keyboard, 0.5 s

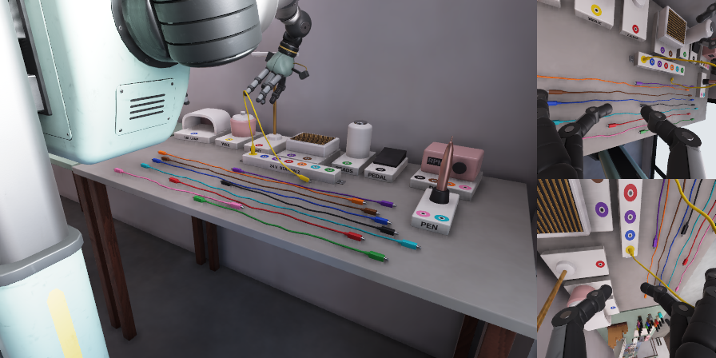R -1 189 1103, -38 92 6, -49 -14 -86, 40, tips 0 -30 145, 23 102 129, 0 28 147, -23 101 131. L -276 194 1055, 56 83 2, 73 -48 -48, 40, tips 0 30 145, 23 -102 129, 0 -28 146, -23 -103 129. Base. Camera 1180, 0 39 92, 100 1 0

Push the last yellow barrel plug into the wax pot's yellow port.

R> a1 r39 s1 x1 ring 0 -1 0
